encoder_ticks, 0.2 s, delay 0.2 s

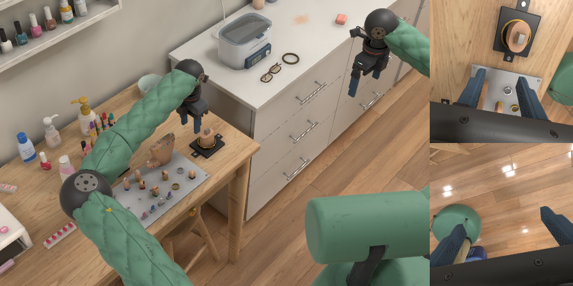R joints -66 82 95 120 102 -116 26, 463 -630 268, 0 0 -100, 0 -100 0, 110. L joints 99 4 -95 78 99 -87 -13, 796 -225 120, 0 0 -100, -100 -6 0, 46. Torso joints 487. Base. Camera -106 528 1313, 49 -47 -74, -68 -73 1
1297,2986,3126,3419,3211,731,2339,110,3175,2099,965,2935,3179,1059,1895,46,487,0,0,2048

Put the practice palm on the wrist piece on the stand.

1297,2985,3126,3418,3210,731,2336,110,3187,2180,966,2976,3186,1046,1854,46,487,0,0,2048
